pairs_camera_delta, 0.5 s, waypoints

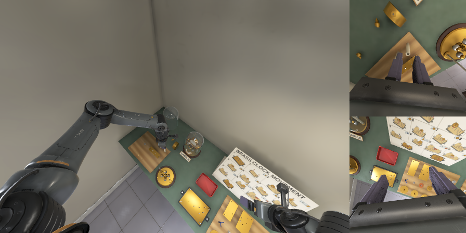R 342 367 499, 6 36 93, 97 18 -13, 94. L -78 213 870, 0 59 81, -10 81 -58, 26. Base. Camera 967, 0 -59 -81

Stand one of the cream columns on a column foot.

R: position x=+0 y=+0 z=+0 | L: position x=+0 y=+37 z=+50
